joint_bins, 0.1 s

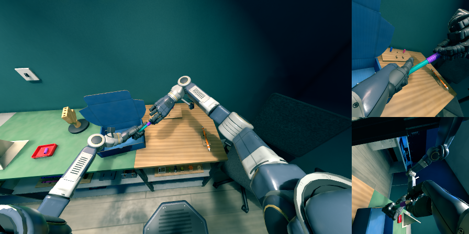R joints 5 70 -58 40 122 -100 -137, 503 74 1037, -1 74 -68, -92 26 30, 5, tips 13 39 125, 24 61 126, 6 56 125, -10 40 63, -21 40 57. L joints 74 40 -89 86 99 -52 2, 479 121 919, -19 -85 -49, -98 18 6, 0, tips 61 -97 79, 23 -46 58, 6 -43 53, -12 -41 51, -29 -39 52. Torso joints 623. Base. Head -5 48. Camera 113 -5 1482, 66 -6 -74, -9 -100 0

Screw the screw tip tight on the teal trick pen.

139 114 131 146 130 148 163 0 128 129 127 128 127 127 128 127 127 128 128 127 128 128 127 128 128 128 128 128 128 128 0 128 128 128 128 128 128 128 128 128 128 128 128 128 128 128 128 128 128 128 128 128
